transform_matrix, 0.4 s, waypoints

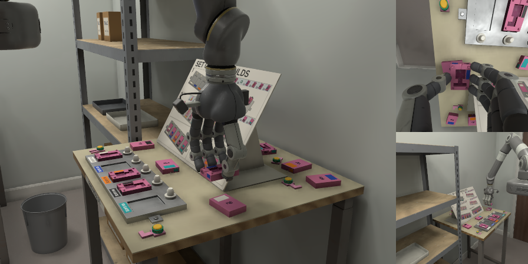R 469 -207 93, 2 4 -100, 0 100 4, 40, tips 0 -36 175, 30 27 178, 0 27 178, -30 27 178. Base. Camera 95 -827 376, 45 85 -28, 89 -47 0
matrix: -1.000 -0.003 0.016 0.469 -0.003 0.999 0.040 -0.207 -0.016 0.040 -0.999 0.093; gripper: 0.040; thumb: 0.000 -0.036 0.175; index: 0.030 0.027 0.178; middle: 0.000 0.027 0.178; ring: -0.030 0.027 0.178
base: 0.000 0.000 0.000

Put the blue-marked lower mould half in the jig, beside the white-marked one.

matrix: -1.000 -0.010 -0.007 0.402 -0.010 0.999 0.032 -0.065 0.007 0.032 -0.999 0.089; gripper: 0.025; thumb: 0.000 -0.022 0.172; index: 0.030 0.019 0.176; middle: 0.000 0.019 0.176; ring: -0.030 0.020 0.176
